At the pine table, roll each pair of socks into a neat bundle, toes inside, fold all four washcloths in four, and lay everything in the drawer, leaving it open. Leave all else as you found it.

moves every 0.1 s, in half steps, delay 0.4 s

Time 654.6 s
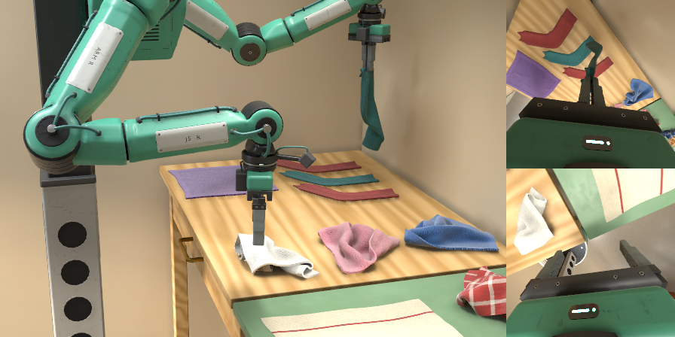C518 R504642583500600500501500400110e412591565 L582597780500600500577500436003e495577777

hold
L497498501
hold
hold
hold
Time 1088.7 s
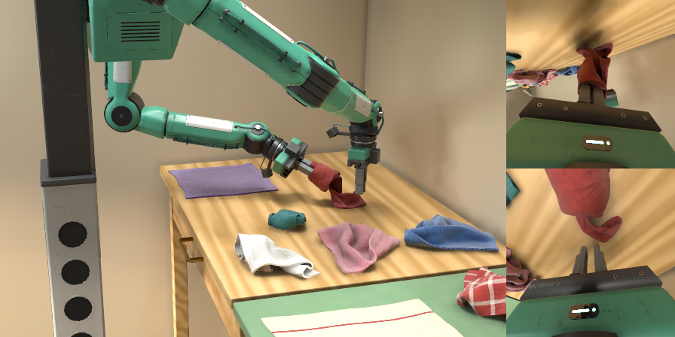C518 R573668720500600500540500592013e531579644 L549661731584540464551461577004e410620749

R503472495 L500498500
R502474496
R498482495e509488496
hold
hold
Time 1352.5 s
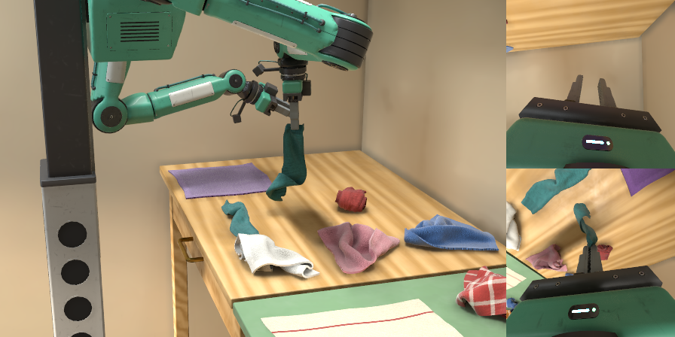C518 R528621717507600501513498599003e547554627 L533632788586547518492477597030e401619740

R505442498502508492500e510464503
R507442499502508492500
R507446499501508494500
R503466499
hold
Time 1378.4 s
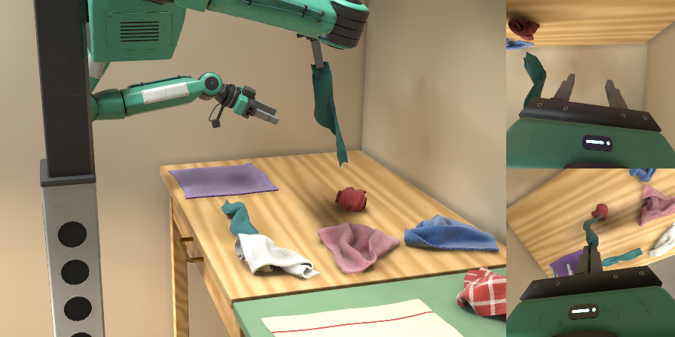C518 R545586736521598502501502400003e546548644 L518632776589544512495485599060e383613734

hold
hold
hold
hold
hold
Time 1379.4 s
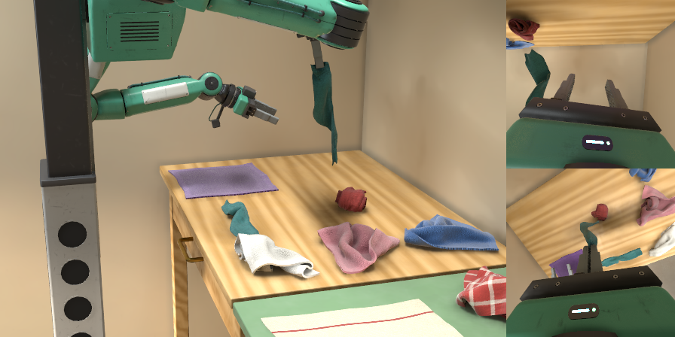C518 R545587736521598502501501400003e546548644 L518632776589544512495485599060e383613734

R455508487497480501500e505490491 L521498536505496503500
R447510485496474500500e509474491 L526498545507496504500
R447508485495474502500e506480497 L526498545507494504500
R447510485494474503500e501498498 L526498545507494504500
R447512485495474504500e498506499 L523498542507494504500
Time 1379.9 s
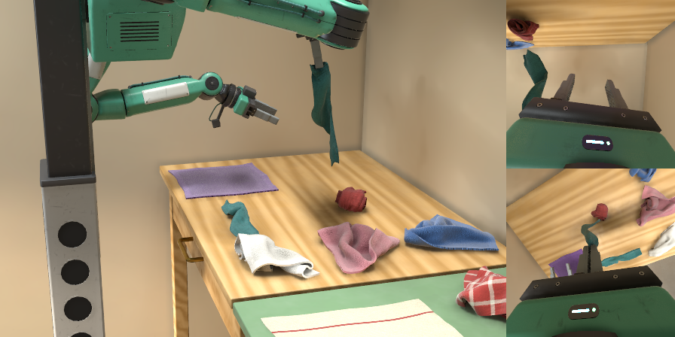C518 R542587735520598502506500400003e547547644 L520631779588545513494483598060e387614735

R447512485495474502500 L513498527
R448512484495474502500 L504498509
R447512485495474502500
R447512485495474502500
R448512486495474502500
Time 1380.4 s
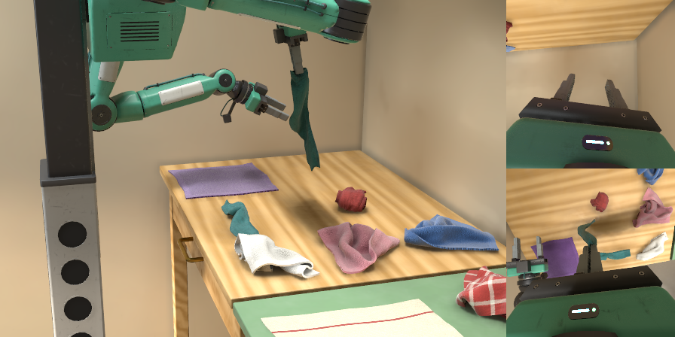C518 R528591732519598502530496405003e547545643 L527632791586547520490477597060e396617739

R450514487495474502500
R450516487496472500500
R449516489496472500500
R447516490496472500500
R447514492496472500500
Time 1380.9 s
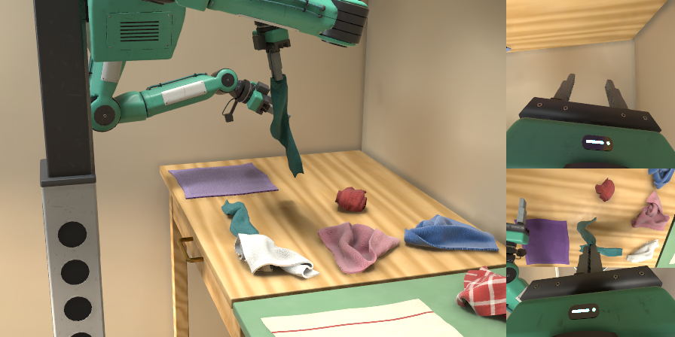C518 R515594729518598501550492414003e546547645 L527632791586547520490477597060e396618740

R448516495495472502500e496498520
R448516495495472502500e494498524
R448516495496472500500
R446518496496472500500
R447518497496472500500
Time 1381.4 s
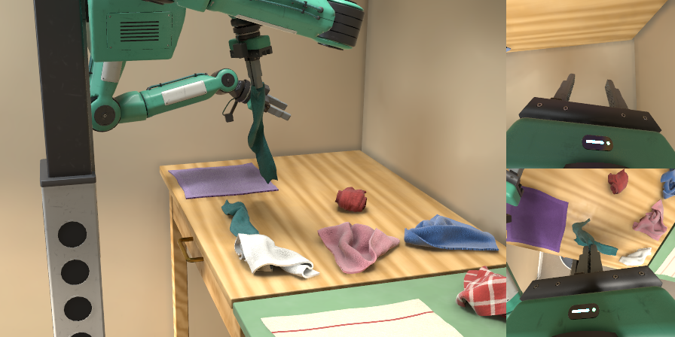C518 R501599726518598501572488432003e544549650 L527632791586547520490477597060e396618740

R452516497496474500500
R470510497497484501500
hold
hold
hold
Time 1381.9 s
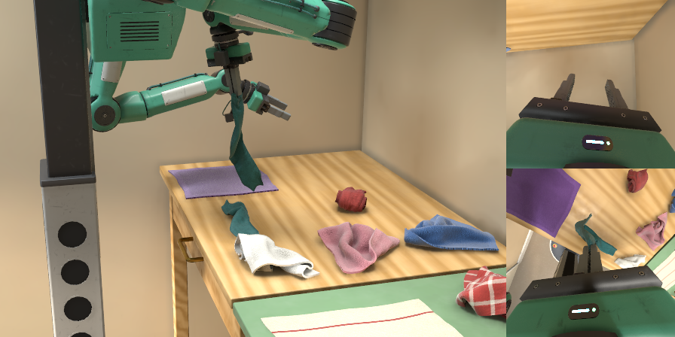C518 R487605725518598501587485454003e541551658 L527632791586547520490477597060e397618740

hold
R496498498
hold
R496498498
hold
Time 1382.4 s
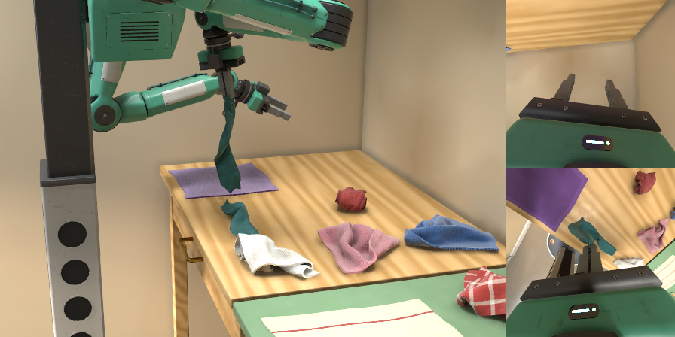C518 R485606725517599501589485458003e541551659 L527632791586547520490477597060e397618740

hold
hold
hold
hold
hold
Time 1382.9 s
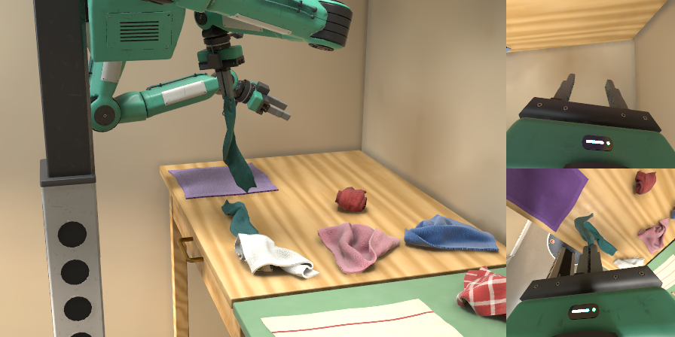C518 R484606725517599501589485458003e540551659 L527632791586547520490477597060e397618740

hold
hold
hold
hold
hold
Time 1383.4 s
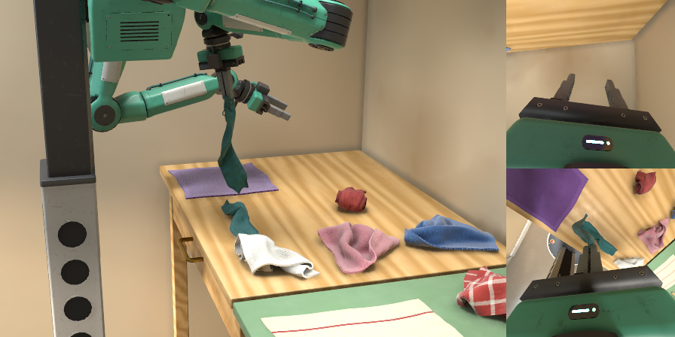C518 R484606725517599501589485458003e540551659 L527632791586547520490477597060e397618740

hold
hold
R473508504
R451518510500500504500
R458524507502502505500
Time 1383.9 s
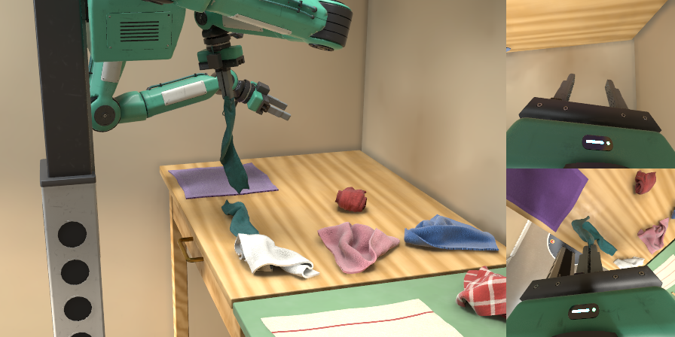C518 R484606725517599501589485458003e540551659 L527632791586547520490477597060e396618740

R481530497502504505500
R499540481502508505500
R506546467502510505500
R507548461502512505500
R508546464501512503500
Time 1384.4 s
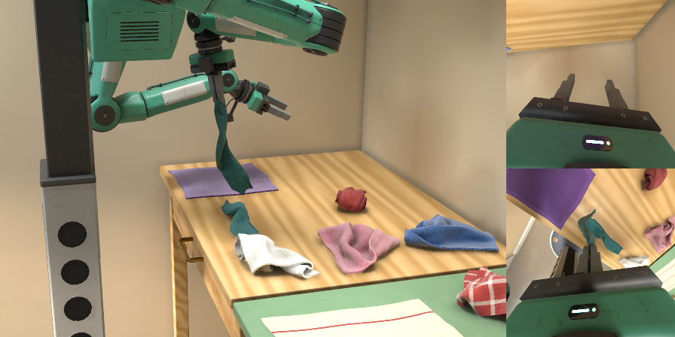C518 R478609727515599501589487457003e537555663 L527632791586547520490477597060e397618740

R505544464501514503500
R505540464501518503500e504520454
R508538464501520503500e505518453
R509538462503518504500
R508540459502518505500
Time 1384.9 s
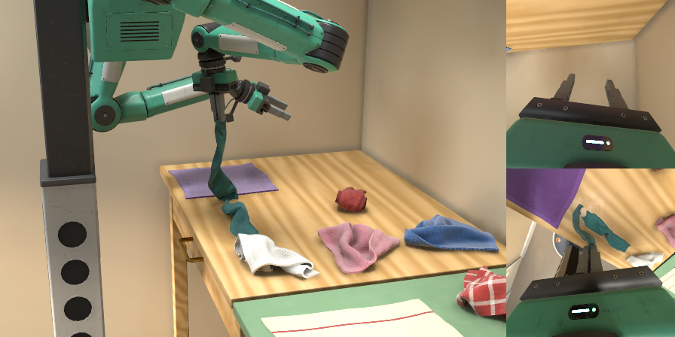C518 R479622719510599501585492448003e538564651 L527632791586547520490477597060e397618740

R509538457500520504500
R510538460501520503500
R509538462501518503500
R509538462501518503500
R510536460501520503500
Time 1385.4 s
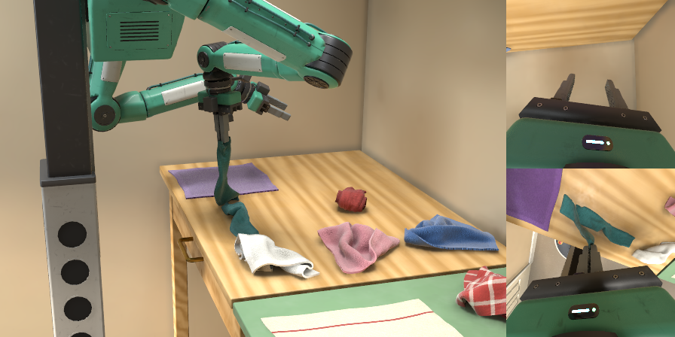C518 R482633710506600500575496433003e538570638 L527632791586547520490477597060e396617740

R510536460501518503500e496510448
R512538461502518501500e494510452
R512538461502518501500e492510451
R512536461499520502500
R512536461499520502500
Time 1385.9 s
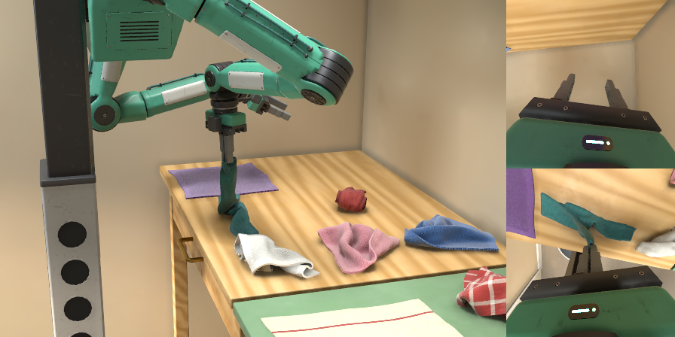C518 R485643701504600500563498422003e536575626 L527632791586547520490477597060e396617740

R513536462502518501500
R513536462502518501500
R513536462500518500500
R513536462499518502500
R513536462502516501500
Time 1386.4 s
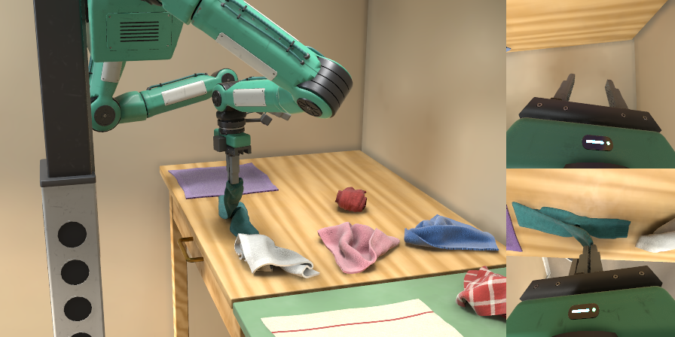C518 R489653690502600500548499412003e534578613 L527632791586547520490477597060e397618740

R515536463500512500500e490498463
R515536463500510500500e492496468
R517536464500510500500e491498470
R516536465500510500500
R517536464500508500500
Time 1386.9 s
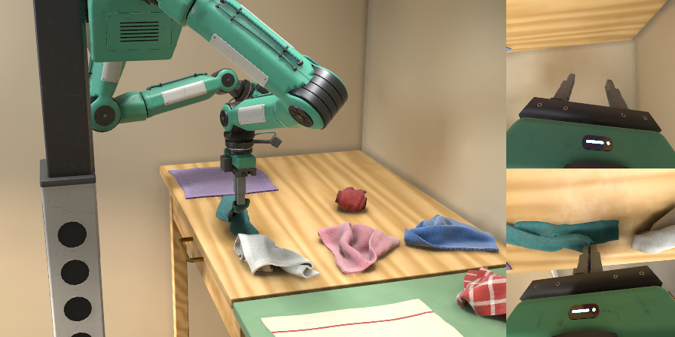C518 R493664679500600500532500405003e529580598 L527632791586547520490477597060e397618740

R516532465500508500500
R509520478
R502504492501502498500
R500498500
hold
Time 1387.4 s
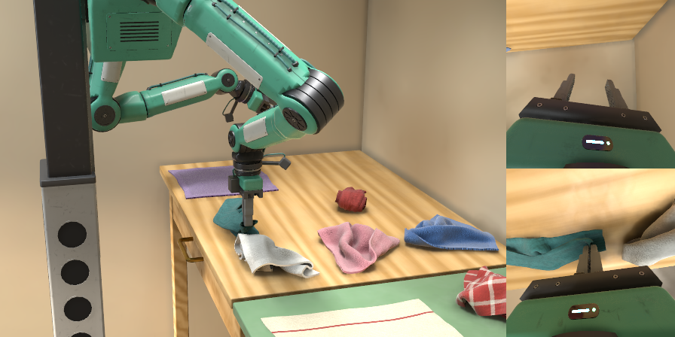C518 R499675670500600500524500403003e526580590 L527632791586547520490477597060e397618740

hold
hold
hold
R499500502
hold
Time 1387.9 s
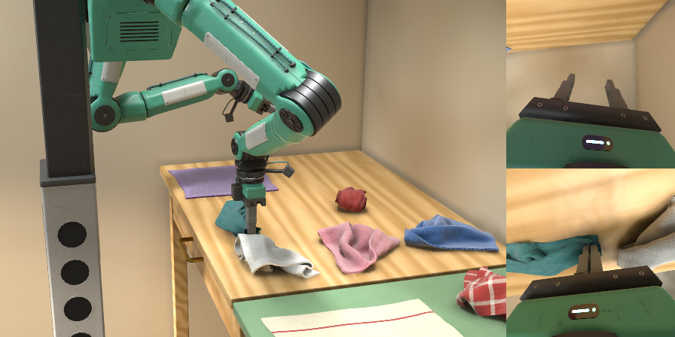C518 R500676668500600500523500403003e526580589 L527632791586547520490477597060e397618740

R499498502
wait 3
R499498497504498502510
R499498493508496502519
R500498491508496502500
R499498493508496502509
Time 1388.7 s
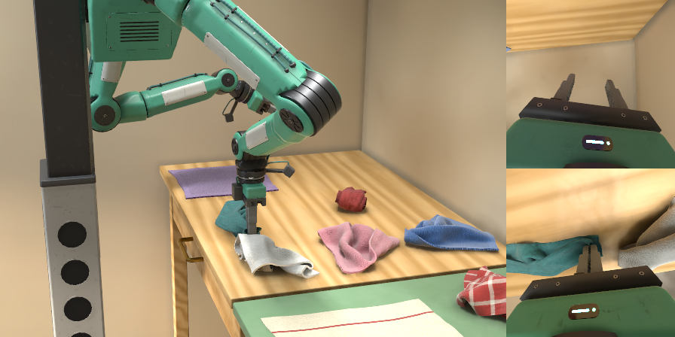C518 R500676669500600500523500403003e526580590 L527632791586547520490477597060e397618740

R499500493510494503500
R499500493510494503509
R499500493512494504500
R499500493512494504500
R497506496e501492494
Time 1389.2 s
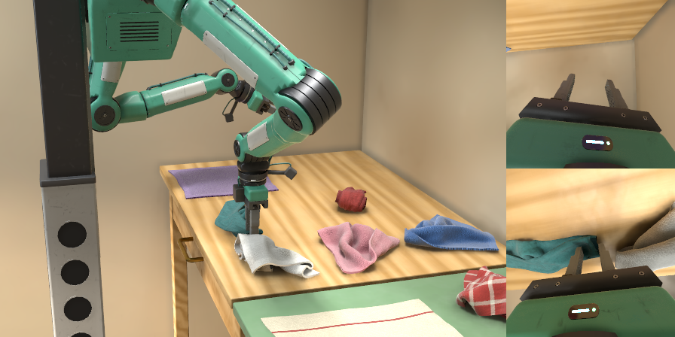C518 R500676667498600508527508404031e525578584 L527632791586547520490477597060e397618740

R498512499
R499508502500498500500
hold
hold
hold
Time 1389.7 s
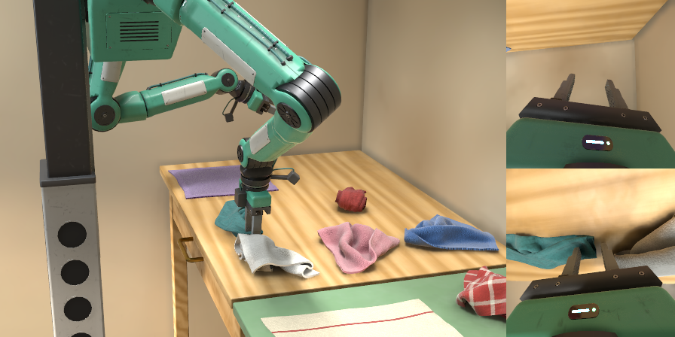C518 R500678666495599515530516406040e525576581 L527631791586547520490477597060e397617740

R498500499
R498502499
R497502501
R497502501
R497502501
R497504501
R499504502
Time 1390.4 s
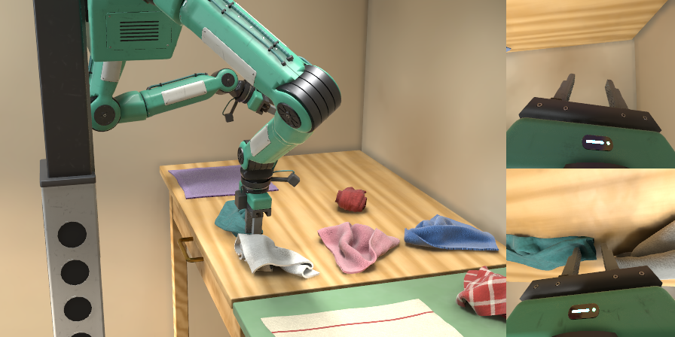C518 R501678665495599515531515406040e524576581 L527632791586547520490477597060e397617740

hold
R497502501500500500495
R496502503
R496502503500500500492
R498502504500500500494
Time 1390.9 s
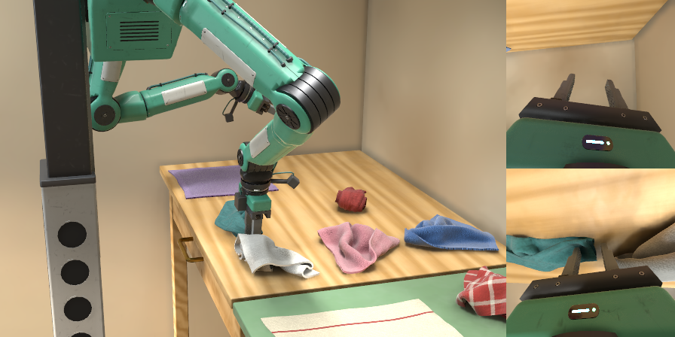C518 R500679666495599515531515406040e524577582 L527632791586547520490477597060e397617740

R497502505500500500491
hold
R495500504500500500492
hold
R496502503501500498495
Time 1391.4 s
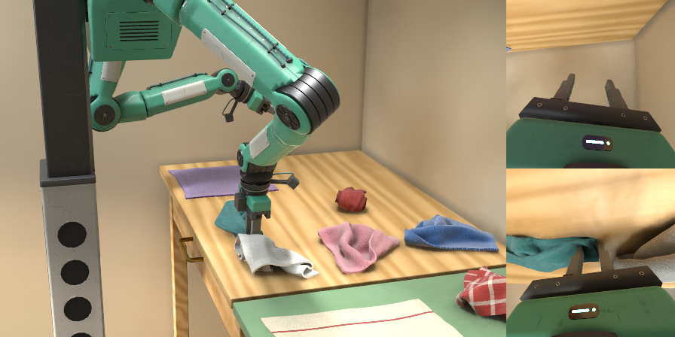C518 R500680666495599514531515406023e524577582 L527632791586547520490477597060e397617740

R496502503
R496502503500500500496
hold
R497502501500500500497
R496502503
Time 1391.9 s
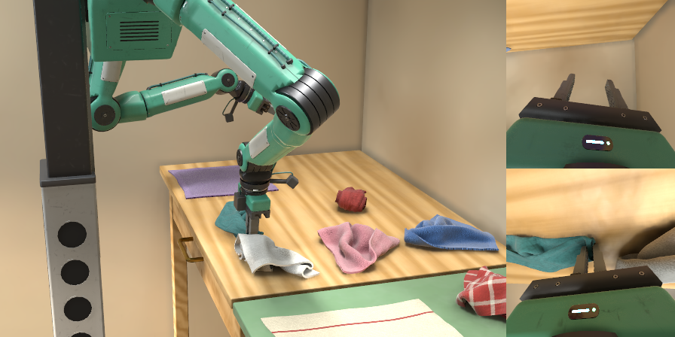C518 R500680667495599515531516406011e524578583 L527632791586547520490477597060e397617740

hold
hold
hold
hold
R497480501498500499500
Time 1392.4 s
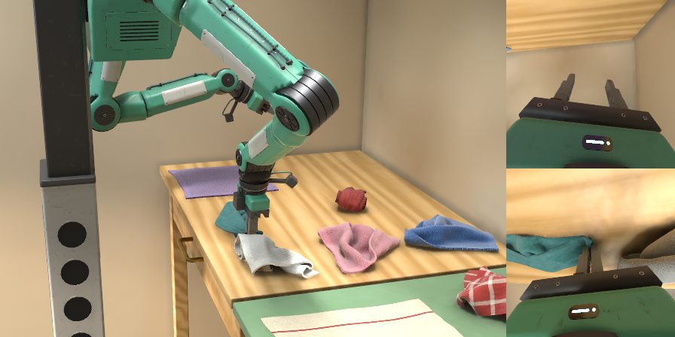C518 R499680668495599515531516406004e524578583 L527632791586547520490477597060e397617740

R496456503496500500500
R497446505496500500500
R498446508496498498500
R497446510496498498500e519480508
R495448513496496498500e520482513
R496450520497496496500e519488519
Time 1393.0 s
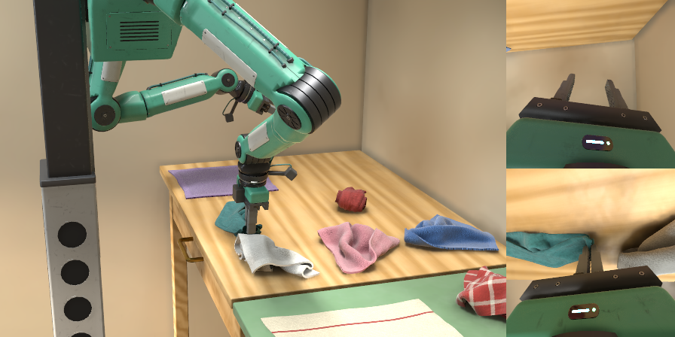C518 R499674669495599514531514406004e525577583 L528632791586547520490477597060e397617740

R494452524497496496500e517492523
R492454528496496498500e520492531
R490454531496494498500
R490456536496494495500
R490456540496496495500
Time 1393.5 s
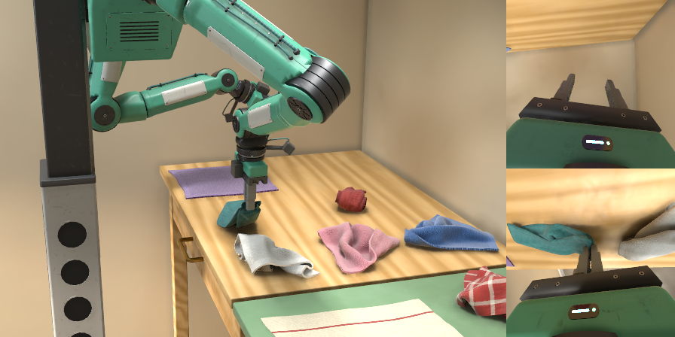C518 R498659673497599511534511407004e530572586 L527632791586547520490477597060e397618740

R490458544497496496500
R488462544496496498500
R490476527
hold
hold
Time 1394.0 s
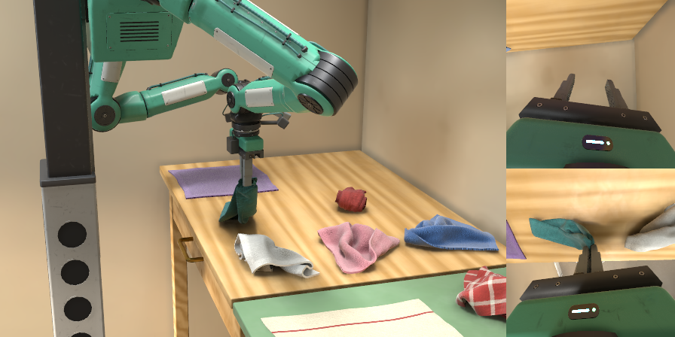C518 R496647683500600507538507408004e535572598 L527632791586547520490477597060e397618740

hold
hold
hold
hold
R498500499
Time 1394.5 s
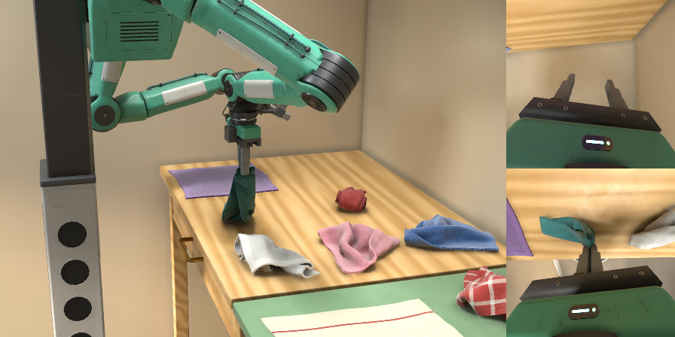C518 R495644686500600506539506408004e536572602 L527632791586547520490477597060e397618740

hold
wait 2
R493466530499492497500e516488542
R489436564498486495500e528480583
R490424578497484494500e528476601
R492426575497486494500e522474595
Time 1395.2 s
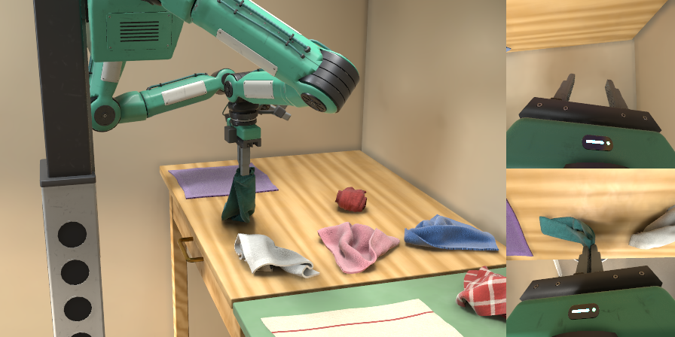C518 R495645686500600506539506408004e536572602 L527632791586547520490477597060e397618740

R494430567497486494500
R495434561497484494500
R500438552498484495500
R504444543498484495500
R509450534496480495500
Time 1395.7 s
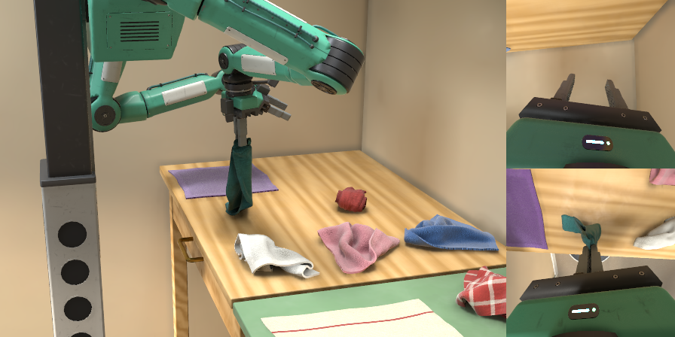C518 R493627704505600504551501414004e542566625 L527632791586547520490477597060e397618740

R511452526494476494500
R516456522495472493500
R517458520495468493500e512450529
R520460517494466494500e512448524
R524460519494466494500
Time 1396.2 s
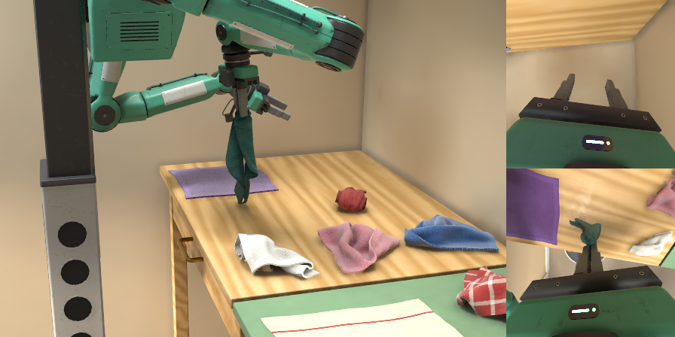C518 R494613715509600502563496423004e544559638 L527632791586547520490477597060e397618739

R526464519494468494500
R527464517494468494500
R528466515494466494500
R531468514493466492500
R531472514493468492500
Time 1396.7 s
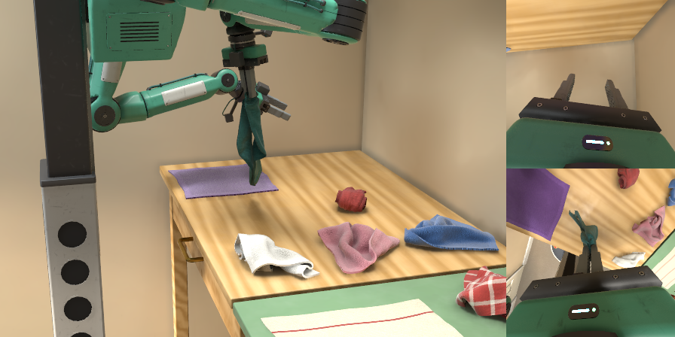C518 R500603721515599500583488445004e546546646 L527632791586547520490477597060e396618740

R531474514494468494500
R532478512494466494500
R533480511494466494500
R531482510493468496500
R529482509489468499500
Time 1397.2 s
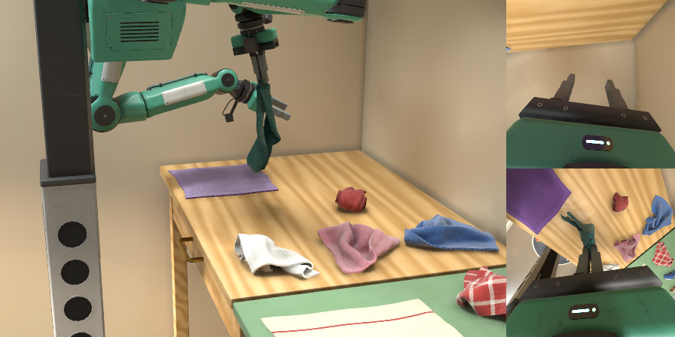C518 R509594726522598499595479477004e548534649 L527632791586547520490477597060e397618740

R529482509488468498500e501466507
R530482511489468499500 Le500498504
R533484511488468501500
R534484509487468500500
R532488508488468498500
